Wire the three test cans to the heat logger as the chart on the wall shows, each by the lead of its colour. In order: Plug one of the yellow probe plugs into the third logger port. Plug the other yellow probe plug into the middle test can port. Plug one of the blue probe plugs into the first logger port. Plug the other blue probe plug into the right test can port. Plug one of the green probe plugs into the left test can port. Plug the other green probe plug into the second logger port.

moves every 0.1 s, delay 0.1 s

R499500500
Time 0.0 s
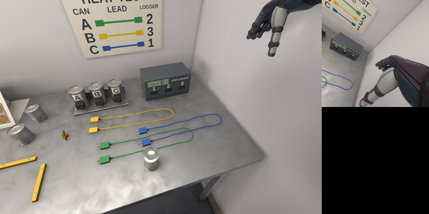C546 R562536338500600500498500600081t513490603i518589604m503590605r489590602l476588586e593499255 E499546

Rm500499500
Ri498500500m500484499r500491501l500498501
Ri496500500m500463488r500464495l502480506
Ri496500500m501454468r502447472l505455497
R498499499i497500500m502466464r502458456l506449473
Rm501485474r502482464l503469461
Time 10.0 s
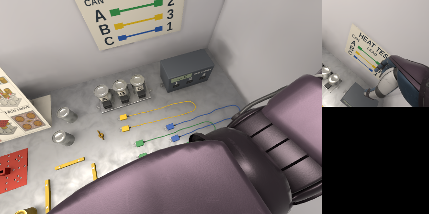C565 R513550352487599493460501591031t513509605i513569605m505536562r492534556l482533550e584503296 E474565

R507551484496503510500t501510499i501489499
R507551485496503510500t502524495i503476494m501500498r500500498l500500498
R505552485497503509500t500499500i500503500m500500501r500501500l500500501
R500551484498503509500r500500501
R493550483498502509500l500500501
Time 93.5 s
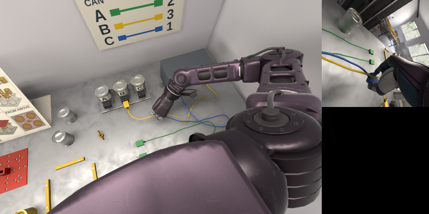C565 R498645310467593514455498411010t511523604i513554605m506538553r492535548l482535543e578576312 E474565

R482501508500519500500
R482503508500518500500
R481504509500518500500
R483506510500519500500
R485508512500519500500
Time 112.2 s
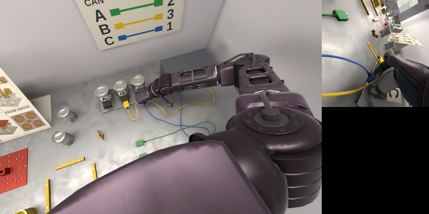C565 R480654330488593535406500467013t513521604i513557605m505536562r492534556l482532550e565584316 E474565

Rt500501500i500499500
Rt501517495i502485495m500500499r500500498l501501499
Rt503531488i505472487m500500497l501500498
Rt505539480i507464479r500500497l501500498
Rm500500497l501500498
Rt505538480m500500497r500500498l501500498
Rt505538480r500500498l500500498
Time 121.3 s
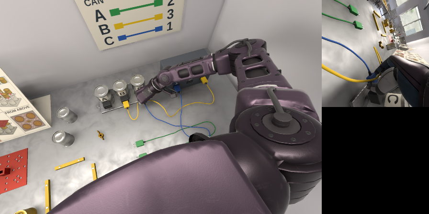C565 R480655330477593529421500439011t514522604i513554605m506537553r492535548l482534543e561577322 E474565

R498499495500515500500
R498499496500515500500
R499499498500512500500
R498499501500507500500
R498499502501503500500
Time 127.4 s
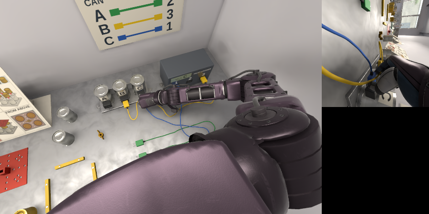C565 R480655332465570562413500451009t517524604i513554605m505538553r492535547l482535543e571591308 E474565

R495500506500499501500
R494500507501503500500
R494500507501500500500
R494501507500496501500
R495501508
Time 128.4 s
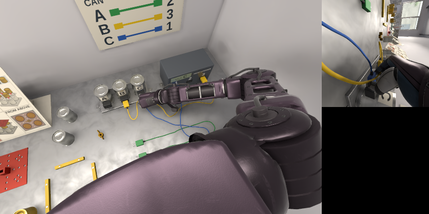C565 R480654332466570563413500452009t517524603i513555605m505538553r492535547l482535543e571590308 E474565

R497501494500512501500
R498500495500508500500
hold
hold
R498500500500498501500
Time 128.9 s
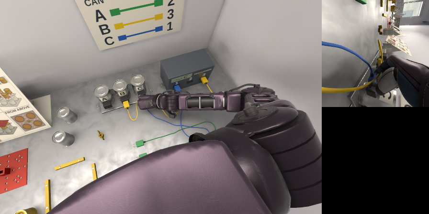C565 R480655330474570567407500464010t513524604i513554605m505538553r492535547l482535543e573598298 E474565

R497500502500495500500
R497500503500494500500
R497500504500496500500t504537482r499501500
R497500501500501500500t501528489i505471486m500500502r500500501l500500501
R498500498500506500500t499507498i501492497m500497504r500499503l501499505
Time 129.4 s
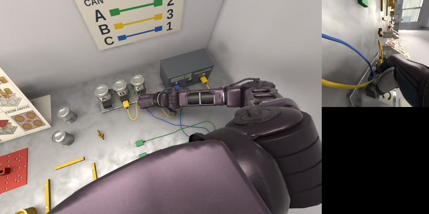C565 R480655331470570565409500458010t515524604i513554605m505538553r491536547l482535543e572595303 E474565

R498500498500506500500t498492500i500510500m500499508r500498506l500499504
Rt498490500i499513500r500499504l500499505
Rt499490500i500514500
R500499499i499506500m500500502r500500502l501499502
R501496497t500499500i500501500
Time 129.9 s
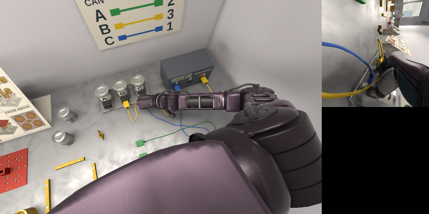C565 R480654330474570567407500464027t512513604i513567605m505537561r492534553l482533549e573598299 E474565

R502491494i500498500m500500501r500500502
R503486488
R505481483r500500501
R507476477
R508474475
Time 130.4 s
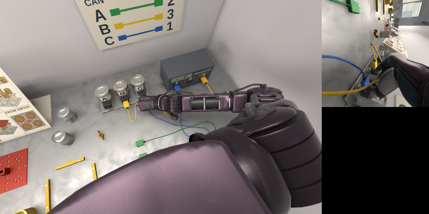C565 R482647325474570567407500464026t513513604i513566605m505536562r492534555l482532550e576596298 E474565

R505483483
R502493493
hold
hold
hold
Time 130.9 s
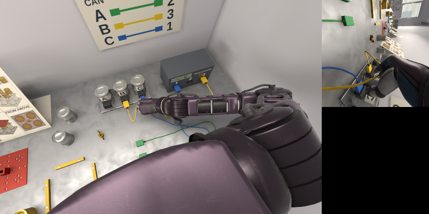C565 R484642319474570567407500464026t513513604i513566605m505536562r492534555l482532550e581594296 E474565

hold
R499500498497500499500t500490500i500511500
R499501496493499497500
R500501493488498495500i500508500
R500500491485498494500
R500499490483497493500
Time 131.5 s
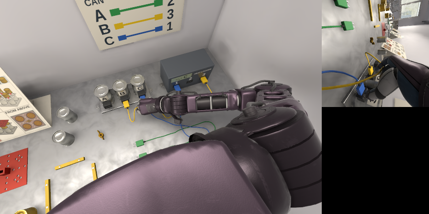C565 R484642317476577560407500463040t512504604i513576605m505536562r492534555l482532550e580592299 E474565

R499498490482497492500t500499500
R499497490482497492500
R498496489483497492500
R498496490483497492500
R498495490482497491500
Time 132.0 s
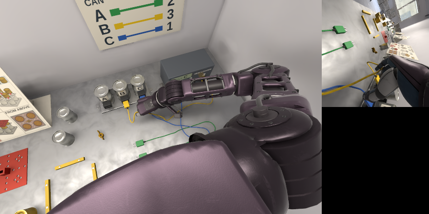C565 R485642311485594532409500458042t513502604i513576605m505536562r492534555l482532550e576585309 E474565

R497494490482498491500
R497494491483498491500
R497494491483497491500
R498493491484497492500
R498491489489498494500
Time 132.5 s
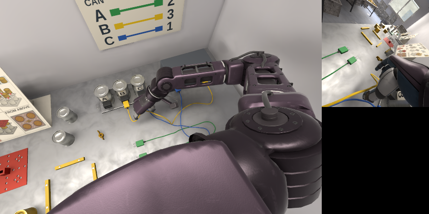C565 R484639306500600501411500454042t512502604i513576605m505536562r492534555l482532550e568582316 E474565

R498490489494499497500
R499494492
R500498496499500499500
hold
hold
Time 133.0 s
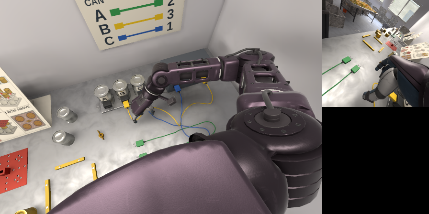C565 R484636301506599490412500452042t512502604i513576605m505536562r492534555l482532550e566581317 E474565

hold
R498500497502497501500t500506500i500494500
R497500495504494502500i500490500
R497501492505490504500i500495500
R496501489507487505500t500504500i500495500
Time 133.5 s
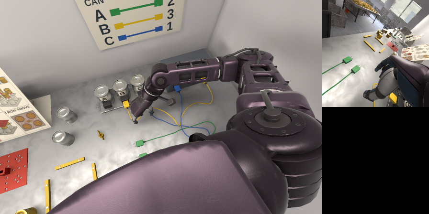C565 R484636301505600492414500449035t512506604i513571605m505536562r492534555l482532550e565581317 E474565

R496502488508485505500t500504500
R496502488508484506500t500504500
R496503487507484507500t500504500i500495499
R497504488506484507500t501514498i501485497m500500498r500500498l500501499
R497504488506484507500t500501500i500501500m499500500r500500501l500500501
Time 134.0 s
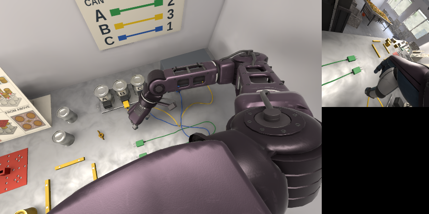C565 R482637295494600505431500428026t512512604i513565605m505536562r492534555l482532550e563583317 E474565

R497504488506484508500m500500501r500500501l500500501
R497505489505484508500m500500501
R497505489504484508500
R496505490504484508500
R497506490504484509500
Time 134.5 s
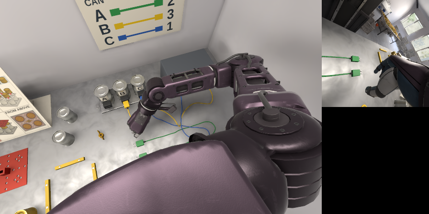C565 R480639290478597511455500411025t512513604i513565605m505536562r492534556l482533550e562585317 E474565

R497506490503484509500
R497506490503484509500
R497507491502485509500e497501500
R497508491501484510500
R497508492501484510500
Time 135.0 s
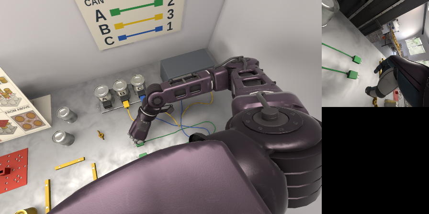C565 R478643285459591507482500402025t512513604i513566605m505536562r492534556l482533550e560587316 E474565

R498509493501484510500
R498510494500484509500
R498511496499484509500
R499511498499484509500
R499511499499485509500
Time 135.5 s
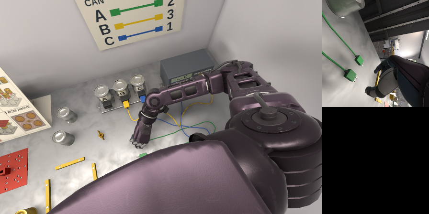C565 R477647282444582493512499401025t512513604i513566605m505536562r492534556l482533550e558590315 E474565

R499509499499488507500
R500507499499491505500
R500504500
hold
R499500499500500500500
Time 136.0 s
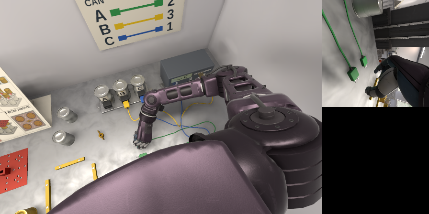C565 R477651281437575480531500405025t512513604i513566605m505536562r492534556l482533550e556593314 E474565

hold
hold
R502504500
R504509500
R505516500
R505521500
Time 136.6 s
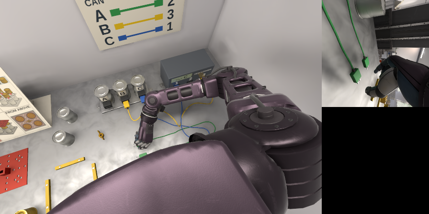C565 R478654281437575479531500405025t512513604i513566605m505536562r492534556l482533550e556594313 E474565

R504525499
R502524500t500505500i500495500
R501517500
R500508500t500505500i500495500
R499503499t500504500i500495500
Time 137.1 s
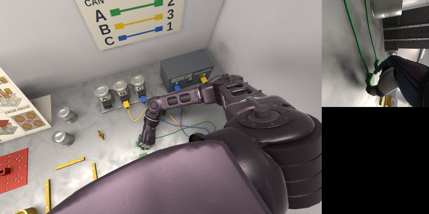C565 R479665281437575479531500405019t512517604i513561605m505536562r492534556l482533550e555598309 E474565

Rt500504500
Ri500495500
Rt500504500i500495500
Rt500504500i500495500
Rt501506499i501493498
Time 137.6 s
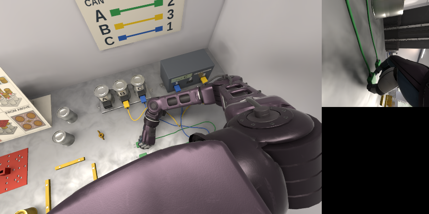C565 R479665281437575480531500405013t512521604i513556606m505536562r492534556l482533550e554599309 E474565

Rt502521493i503479492m500500498r500500498l500500498
R499499500t504534484i506467482m500500497
R499497500t505538481i508465480r500500497l501500498e500496504
R500494499t505538480i508464478m500500497l501501498
R500489499r500500498
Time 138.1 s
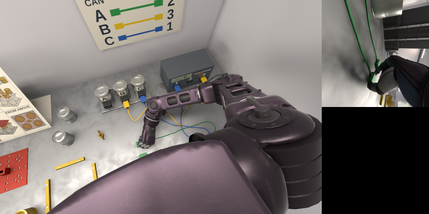C565 R479664282437575480531500405009t513524604i513554605m505536560r492534553l482533548e554598310 E474565

R499485499i508463478m500500497r500500498l500500498
R499485499r500500498l500500498
R500488499
R500493499t504536481m500500497r500500498l500500498
hold
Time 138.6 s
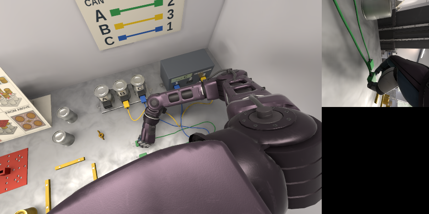C565 R480658281437575480531500405009t513524604i513555605m505536556r492534550l482533545e557595312 E474565

hold
Rm500501499r500501498l500501499
R499499499
R499495499500503500500
R498490500500508500500
R497484501500513500500r499501499l500501499
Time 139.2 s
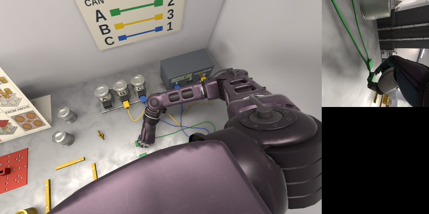C565 R479657281437575481529500404009t513524604i513555605m505537553r492534548l482534543e557595312 E474565

R494479501500516500500
R489480504500518500500
R484484507500519500500
R481488509500520500500
R479491510500520500500e498499502
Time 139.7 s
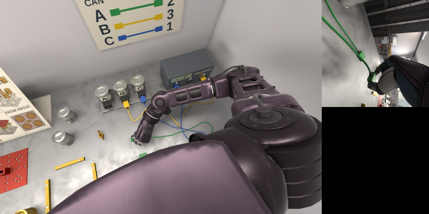C565 R475648284434575500501500400009t513524604i513555605m505537553r491535547l482535543e563592312 E474565

R478494510500519500500e495502502
R477496511500519500500e493506499
R477497510500519501500
R478498511500520501500
R478500511500520500500
